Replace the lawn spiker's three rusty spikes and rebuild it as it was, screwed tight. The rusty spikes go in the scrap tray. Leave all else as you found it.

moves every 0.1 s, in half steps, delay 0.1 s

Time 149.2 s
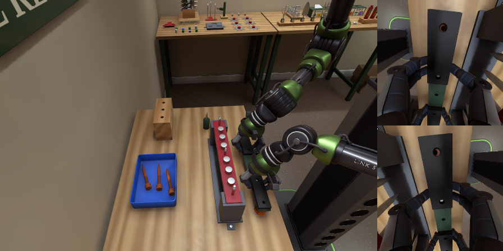C543 R549659379500600500600500503033t500476644i512526646m488526646e625588442 L550660340500600500400500497033t500524644i512474647m488474646e632586287

R500382500 L500382500
R496380500502500500500 L496380500
R486386500 L484386500
R458404500 L456404500
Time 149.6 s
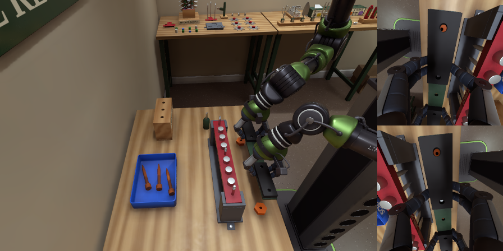C543 R549640379500600500600500502033t500476644i512526646m488526646e626587442 L550640340500600500400500498033t500524644i512474647m488474646e634585286

R426428499 L428428499
R404458499 L404458499
R396482497 L396482497
R408496497 L408496497
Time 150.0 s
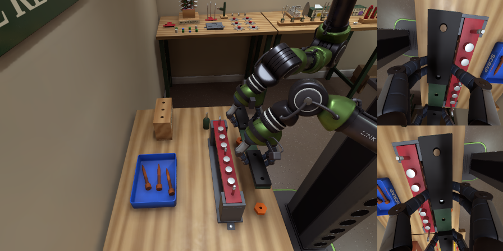C543 R538626379500600500600500502033t500476644i512526646m488526646e620590433 L539626340500600500400500498033t500524644i512474647m488474646e627589295

R428504497 L430502497
R458512500 L458510500
R482516500 L482516500
R496512500 L496514500
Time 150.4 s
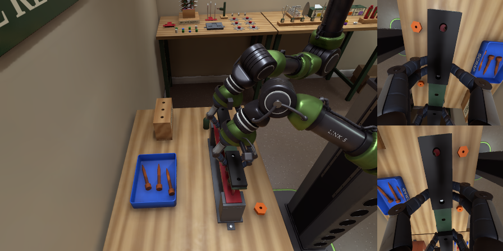C543 R524627379501600501600499502033t500476644i512526646m488526646e612592425 L525627340501600500400501498033t500524644i512474647m488474646e618592303

R502506500
hold
Rt500529487i500472489
hold
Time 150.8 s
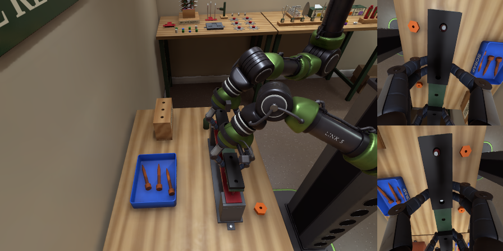C543 R524628379500600501600500502033t500476644i512526646m488526646e612592425 L524629340500600500400500498033t500524644i512474647m488474646e618592304

hold
hold
hold
hold
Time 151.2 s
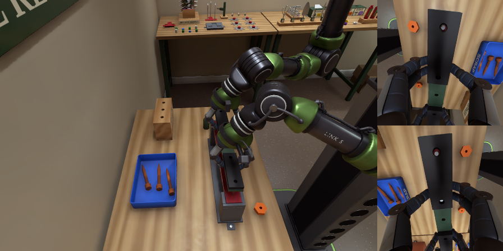C543 R523628379500600501600500502033t500476644i512526646m488526646e612592425 L524629340500600500400500498033t500524644i512474647m488474646e618592304

hold
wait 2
R502498500500498500500
R502498498 L504498498500498500500t500471488i500528489m500528489
hold
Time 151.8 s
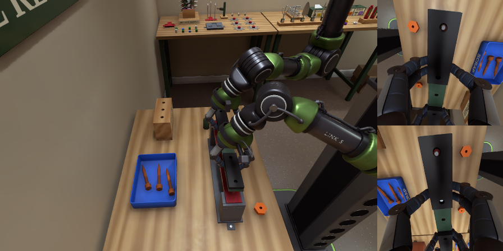C543 R523628379500600501600500503033t500476644i512526646m488526646e612592425 L524629340500600500400500498033t500524644i512474647m488474646e618592304

hold
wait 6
L500498500
R502500500 L500500500
R502504500t500529488m500472489 L500504500
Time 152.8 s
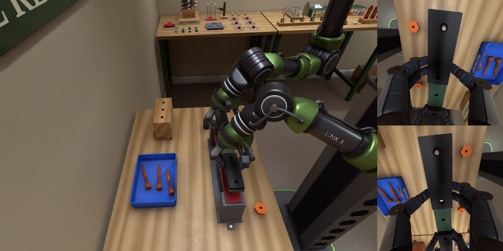C543 R523628379500600501600500503033t500476644i512526646m488526646e612592424 L524629340500600500400500497033t500524644i512474646m488474646e618592303

R502510500 L502508500
R502512500 L502512500
R502512500 L502512500
R502512500 L502512500
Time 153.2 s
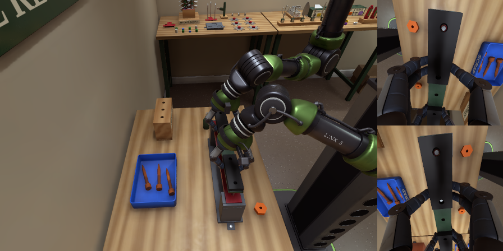C543 R523630379500600501600500503033t500475644i512526646m488526646e612592425 L524631340500600500400500497033t500524644i512474646m488474646e618592303

R504512500 L502512500
R504512500 L502512500
R502512500 L502512500
R502512500 L502512500
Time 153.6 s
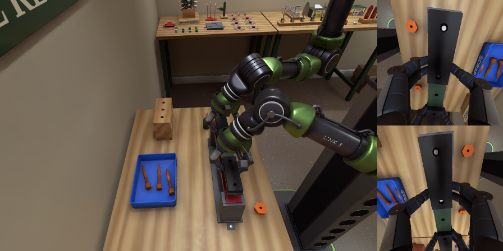C543 R523633379500600501600500503033t500475644i512526646m488526646e612592425 L524633340500600500400500497033t500524644i512474646m488474646e618591303

R502512500 L502512500
R502512500 L502512500
R502512500 L502512500
R502512500 L502512500
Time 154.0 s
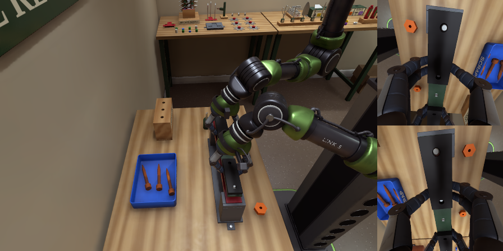C543 R523635378500600501600500503033t500475644i512526646m488526646e613592425 L524636339500600500400500497033t500524644i512474646m488474646e619591303

R502510500 L502510500
hold
hold
hold
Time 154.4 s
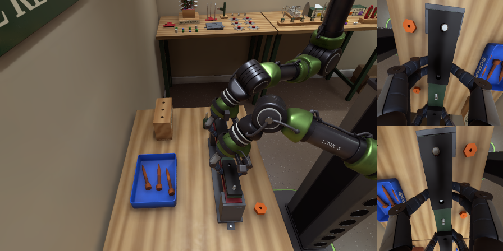C543 R523637378500600501600500503033t500475644i512526646m488526646e613592425 L524637339500600500400500497033t500524644i512474646m488474646e619591303

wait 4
R504500500500502500500t500515496i500485496m500486496 L502500500500502500500t500485496i500515496m500515496
Rt500501500i500499500m500499500 Lt500499500i500501500m500501500
Rt500499500i500501500m500501500 Lt500501500i500499500m500499500
R502496500t500498499i500503500m500503500 L502496500t500502499i500497500m500497500
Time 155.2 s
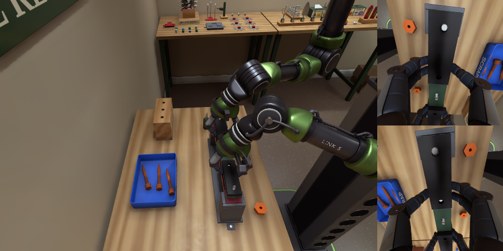C543 R523637378500600501600500502036t500473645i512526646m488526646e613592425 L524637339500600500400500498036t500526645i512473647m488473646e619591303

R502480500500498500500t500498499i500504500m500504500 L502480500t500503500i500496500m500496500
R504460502t500494500i500507500m500506500 L504460500500498502500t500506500i500494500m500494500
R516442510500506502500t500494501i500505500 L516442492502492502500t500506501
R532438522500516502500 L534438480500486500500
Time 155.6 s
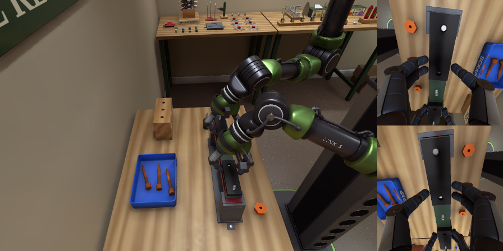C543 R524633379500600500600500503045t500469644i512532647m488531646e613592425 L524633339500600500400500497046t500531645i512468647m488468647e619591303

R560454543500522500500m500502500 L562454465500482500500
R581478559500524500500i500501500 L587478451500480500500t500502500
R595502567500526500500t500499500 L601500441500478500500t500501500
R597518567500528500500 L603518441500476500500
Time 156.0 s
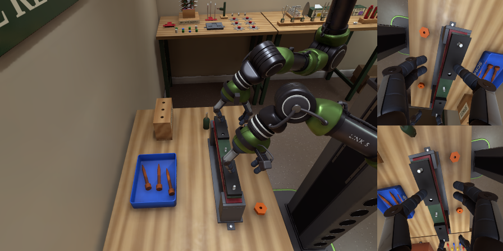C543 R534626386500600500599500490050t500466645i512533646m488533646e619591430 L535627333500600500401500486051t500535645i512466647m488466646e626590299

R581546557500530500500 L587548449500474500500
R562576545500530498500 L564578461500474500500
R536602528502530498500 L536602476500476498500
R516614514502526498500 L514612488500478498500
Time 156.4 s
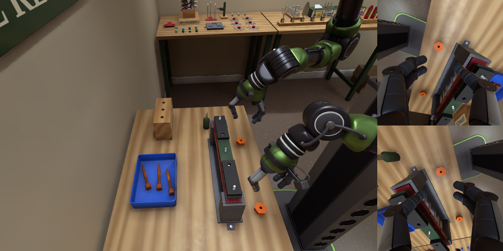C543 R548635396500600500596500472051t500465645i512534646m488534646e633586440 L550636325499600501404500471051t500535645i512466647m488466646e642583291

R504612504500524500500 L502610496500480500500
R500600500500520500500 L500600500500482500500
R500578500500516500500 L502578500500486500500
R502554500500512500500 L502556500500490500500
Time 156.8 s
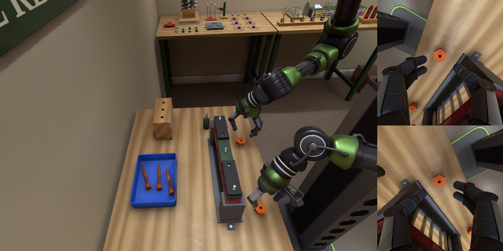C543 R548654397500600500591500459051t500465645i512534646m488534646e633586441 L550654324500600501408500460051t500535645i512466647m488466646e642583290

R502530500 L500530500
hold
hold
L502500500
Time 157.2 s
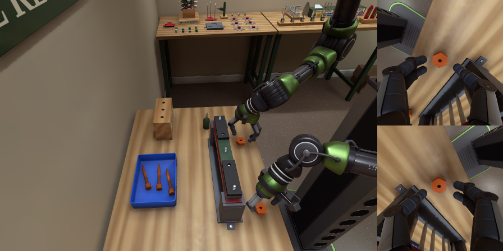C543 R549660397500600500589500455051t500465645i512534646m488534646e631586440 L550660324500600501410500457051t500535645i512466647m488466646e640584291

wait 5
R498500500
hold
hold
hold
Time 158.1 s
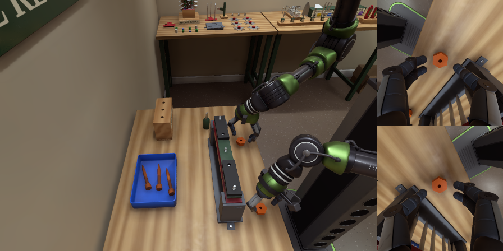C543 R548660397500600500589500455051t500465645i512534646m488534646e631587440 L551660324500600501410500457051t500535645i512466647m488466646e640584291

R498512502 L500512502
R496526502 L498526502498500500500
R496534502 L498534502
R498534500 L498534502
R500530500 L500530500
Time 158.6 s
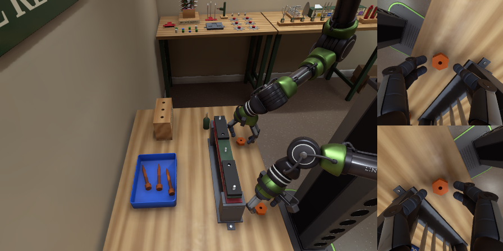C543 R548663397500600500590500455051t500465645i512534646m488534646e630587439 L550663324500600500410500457051t500535645i512466647m488466646e639585291

R500526500 L500526500
R500516500 L500516500
hold
hold
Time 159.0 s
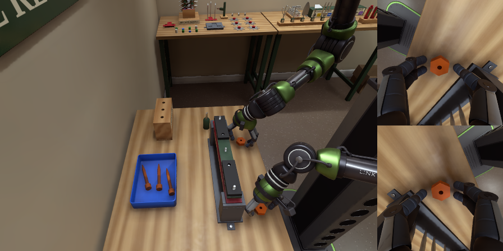C543 R547668397500600500589500455051t500465645i512534646m488534646e629587438 L550668324500600500410500457051t500535645i512466647m488466646e637585292

L502500500
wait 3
R502500500500502502500t500508500i500492500m500492500 L500500500500502500500t500492500i500508500m500508500
Rt500512500i500488500m500488500 Lt500488500i500512500m500512500
Rt500511500i500489500m500489500 Lt500492500i500508500m500508500
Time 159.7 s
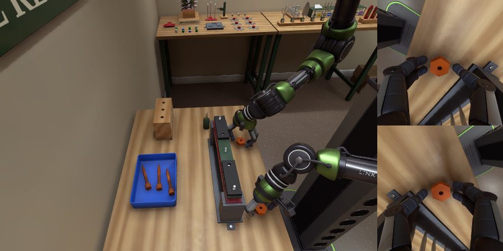C543 R547668397500600500589500455044t500469645i512530647m488530646e629587439 L550668324500600500410500457044t500531645i512470647m488470647e637585292

R500500500500500500500t500508498i500494499m500494499 L502498500500498500500t500492498i500507499m500507499
Rt500518493i500486496m500486496 Lt500481493i500515496m500515496
Rt500529486i500477491m500477491 Lt500470486i500524491m500524491
Rt500529486i500475490m500475490 L500500500t500470485i500525490m500525490
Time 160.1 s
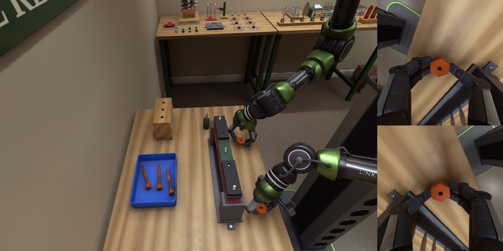C543 R547668397500600500589500455029t500478644i512523646m488523646e629587439 L550668324500600500410500457029t500523644i512477646m488477646e637585292

R500496500500498500500t500529487i500474490m500474490 L500496500t500471486i500526490m500526490
R500478500500494500500t500528487 L500478500500496500500t500472487
R502456500500488500500i500473489 L500456500500490500500
R502428500500482500500 L500426502500482500500
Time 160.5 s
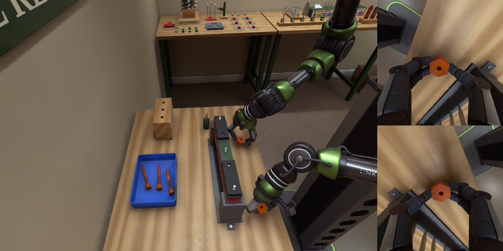C543 R547667397500600500590500456027t500479643i512523646m488523646e629587439 L550667324500600500410500456027t500521643i512477646m488477646e637585292

R502404500500476500500t500523491i500478492m500478492 L502404502500474500500
R500388500500474500500t500519494i500481494m500482494 L502386502500470500500t500477491i500522492m500521492
R500378502500470500500 L502378500500468500500t500479492
R500376500500470500500t500523491i500479492m500479493 L500374500500468500500t500476490i500524491m500523491
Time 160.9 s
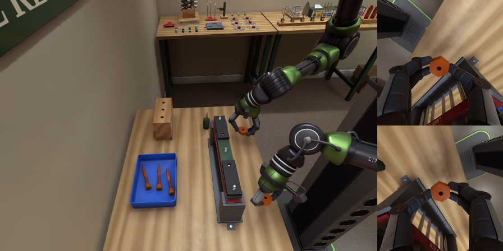C543 R547650397500600500595500470028t500478644i512523646m488523646e634585441 L550650324500600500418500443028t500522643i512477646m488477646e638585290

R496376500500468500500t500526488i500477491m500478491 L494376500500468500500t500472488i500526490m500525490
R474386498500466500500t500528487i500475490m500476491 L472386500500464500500
R448402497500464500500t500527488i500476491m500477491 L444404497500462498500t500473488
R418434495500464500500 L414436497500462498500i500525490
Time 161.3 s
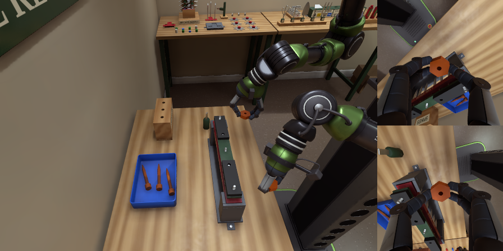C543 R545629397500600500599500489027t500478644i512523646m488522646e636585440 L548629324499600500432500427027t500522644i512477646m488477646e635586292

R398466495500466500500t500526489 L394466497500466498500
R398490495500472500500 L396490497498470500500
R414500497500480500500 L412502495498476500500
R444512497500486500500 L442512497
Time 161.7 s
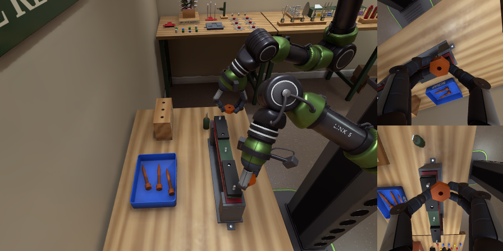C543 R529623396500600500600500508027t500478644i512523646m488522646e625590428 L531623323500600500448500415027t500522644i512477646m488477646e617592304

R472518498 L472518498500492500500
R494516498 L492516500t500474489m500524491
R502508500500498502500
L502502500500500502500
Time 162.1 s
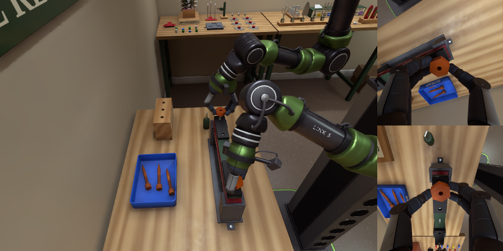C543 R523625395500600500599500513027t500478644i512523646m488522646e619591425 L525625323501600500453500412027t500522644i512477646m488477646e610592308

Rt500525489i500477491
hold
R500498500
R500498500
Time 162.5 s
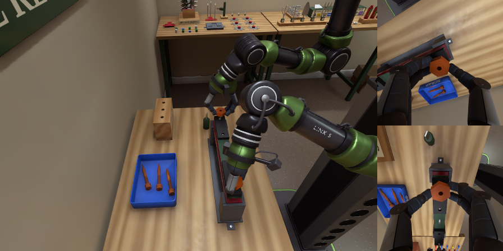C543 R523626395500600500599500514027t500478644i512523646m488522646e620591425 L525626323500600500452500412027t500522644i512477646m488477646e610592308

L502500500
R502502500 L502502500
R502506500t500520493i500480493m500481494 L502508500
R502510500t500517494i500483494m500484494 L502510500
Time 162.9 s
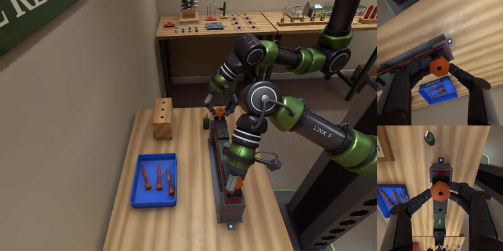C543 R523626395500600500599500514027t500478644i512523646m488522646e620591425 L525626323500600500452500412027t500522644i512477646m488477646e610592308

R502510500 L502512500
R502510500 L502512500
R502510500t500519493i500482493m500483494 L502510500
R502498500t500524491i500479492m500479493 L502496500
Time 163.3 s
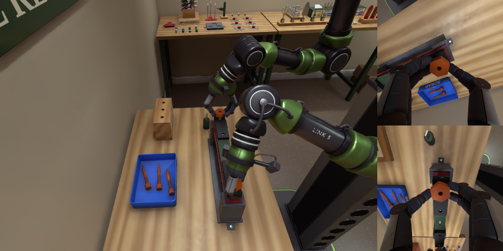C543 R523627395500600500599500514028t500478644i512523646m488522646e620591425 L525628323500600500453500412027t500522644i512477646m488477646e611592307

Rt500524490i500478492
hold
Rm500479492
hold
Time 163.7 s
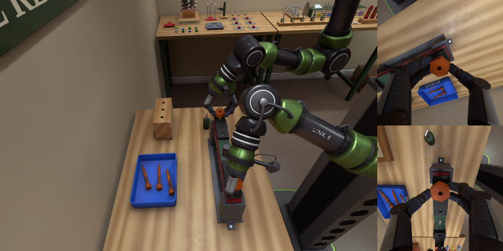C543 R522627395500600500599500513027t500478644i512522646m488522646e620591425 L524628323500600500452500412027t500522644i512477646m488478646e611592307

Lt500475490
Lt500479492i500522491m500520492
R502496498 Lt500484495i500518494m500517494
hold
R504496498 L502502500t500482494m500516494
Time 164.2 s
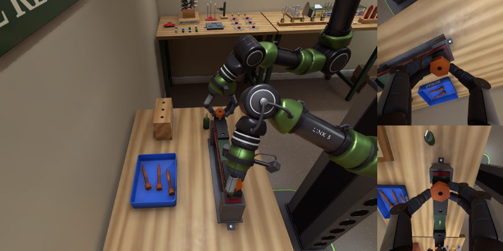C543 R523627395500600500599500514027t500478644i512522646m488522646e620591425 L525628323500600500452500412028t500522644i512477646m488478646e611592307

R506496500 L502504500
R506498500 L502506500
hold
R504504500 L502502500
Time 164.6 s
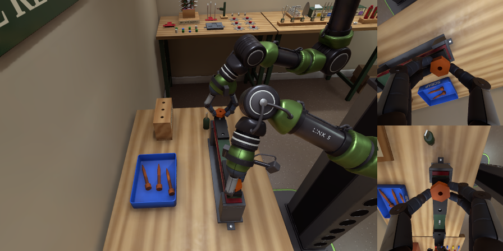C543 R523626395500600500599500514027t500478644i512522646m488522646e620591425 L525628323500600500453500412028t500523644i512478646m488478646e611592307

R502508500
R502510500
R502510500 Lt500482494i500516494m500515495
hold
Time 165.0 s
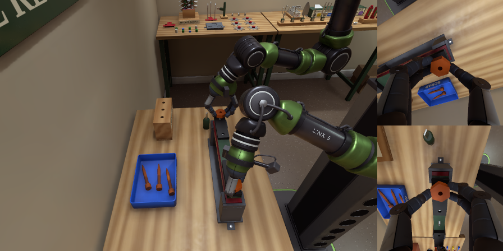C543 R523627395500600500599500514027t500478644i512522646m488522646e620591425 L525629323500600500452500412028t500523645i512478646m488478646e611592307

hold
Rt500525490m500478492
Rt500526489i500477491
hold
Rt500522491i500480493m500481493
Rt500518494i500483495m500484495
R504498500
hold
